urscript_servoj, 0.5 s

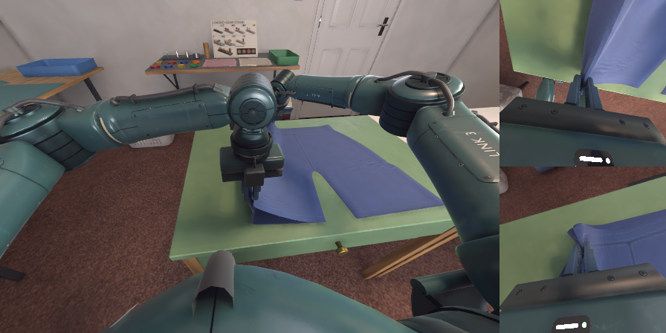R joints 99 22 -109 58 -99 55 -135, 720 -193 221, 57 -4 -82, -5 -100 2, 7. L joints 93 7 -81 104 95 -99 97, 339 -49 247, 0 1 -100, -1 -100 -1, 11. Torso joints 196. Base. Head -9 43. Camera 111 -12 547, 72 -11 -68, -15 -99 0
servoj([1.7315, 0.3886, -1.9034, 1.0067, -1.7290, 0.9683, -2.3547]) # right
rq_move(238) # right
servoj([1.6210, 0.1186, -1.4078, 1.8178, 1.6580, -1.7297, 1.6990]) # left
rq_move(230) # left
set_torso([0.196])
set_base([0.000, 0.000, 0.0000])
set_head([-0.1489, 0.7520])

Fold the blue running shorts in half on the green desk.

servoj([1.7286, 0.3908, -1.9103, 1.0117, -1.7309, 0.9615, -2.3488]) # right
rq_move(242) # right
servoj([1.6122, 0.1172, -1.4116, 1.8192, 1.6496, -1.7256, 1.7002]) # left
rq_move(242) # left
set_torso([0.201])
